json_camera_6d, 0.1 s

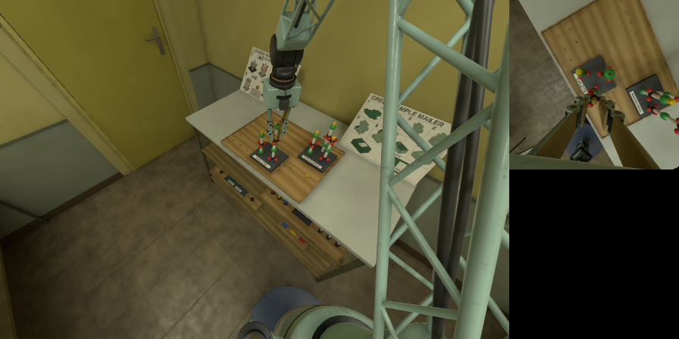R 95 -158 822, 0 60 80, 99 -13 10, 26. Base. Camera 784, 0 -60 -80
{"arm": {"position": [0.095, -0.158, 0.822], "rotation": [-0.165, -0.791, 0.589, 0.986, -0.134, 0.097], "gripper": 0.026}, "base": [0.000, 0.000, 0.000]}

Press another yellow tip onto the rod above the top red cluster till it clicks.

{"arm": {"position": [0.095, -0.158, 0.822], "rotation": [-0.166, -0.791, 0.589, 0.986, -0.134, 0.097], "gripper": 0.028}, "base": [0.000, 0.000, 0.000]}
